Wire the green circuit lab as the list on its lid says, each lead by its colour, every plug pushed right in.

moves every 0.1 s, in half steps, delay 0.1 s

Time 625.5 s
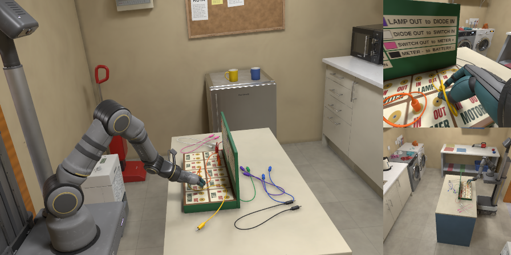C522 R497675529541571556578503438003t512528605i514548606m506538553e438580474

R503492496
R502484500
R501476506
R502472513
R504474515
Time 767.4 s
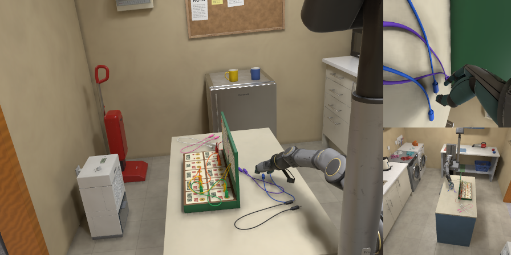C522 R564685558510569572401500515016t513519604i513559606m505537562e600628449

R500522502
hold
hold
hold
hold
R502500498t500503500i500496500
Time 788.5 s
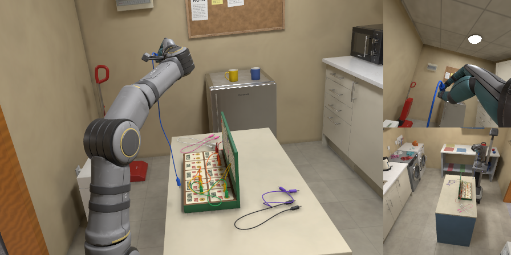C522 R475545512451550572528431567003t513528604i514549606m506538554e459565395

B502541430
B503543426
B503545422
B504547419
B504549416
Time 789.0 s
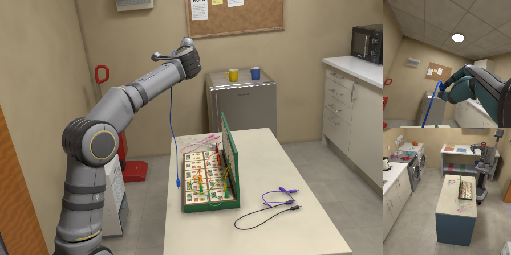C522 R493545506471550582544431557003t513528604i514549606m506538554e448565397

B504551413
B504551411
B504552411
B504552410
B504552410
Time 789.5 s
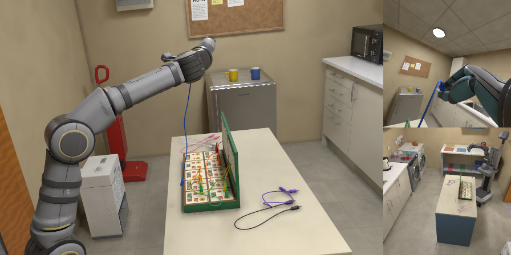C522 R511545494498550587560431541003t513528604i514549606m506538554e435565404

B505552411
B504551413
B504550414
B504548417
B504546420
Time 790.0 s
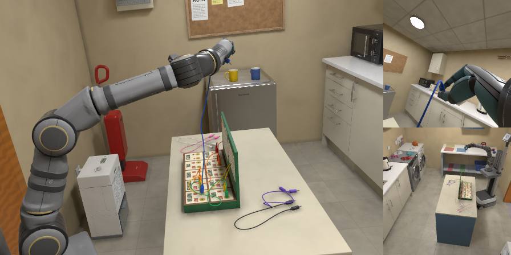C522 R524545476525550583569431521003t513528604i514549606m506538554e425565414

B503544424
B502542428
B502539432
B502536437
B502533443
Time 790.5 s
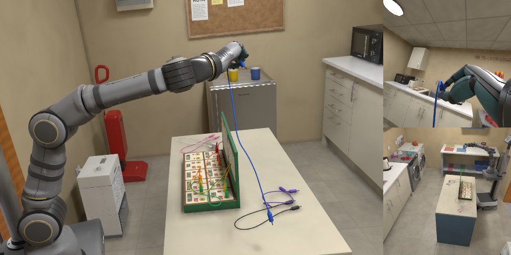C522 R531545459545550574572431502003t513528604i514549606m506538554e419565425

B502530450
B501526456
B501522463
B500517469
B500513476
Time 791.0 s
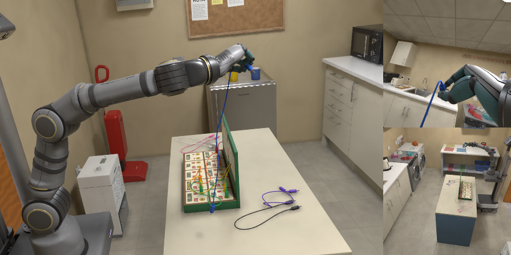C522 R534545448557550566572431490003t513528604i514549606m506538554e417565433

B500509484
B500505491
B500505497
B498513500
B495527501
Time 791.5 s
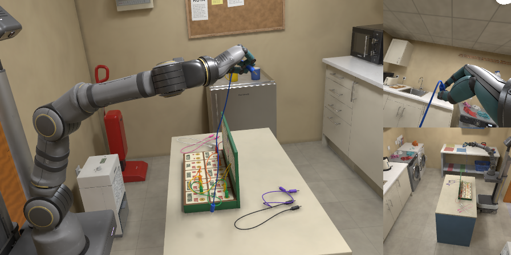C522 R534545445559550563571431487003t513528604i514549606m506538554e416565435

B493542500
B491553500
B490560500
B489563500
B489562500
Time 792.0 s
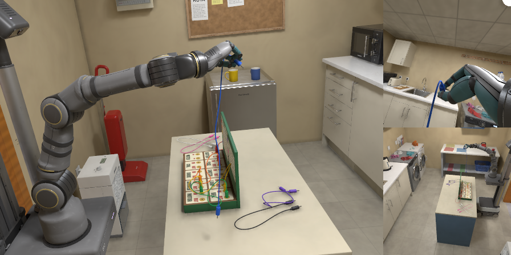C522 R528545469559550563571431487003t513528604i514549606m506538554e412565456

B490557500
B492548500
B494536500
B496521500
hold
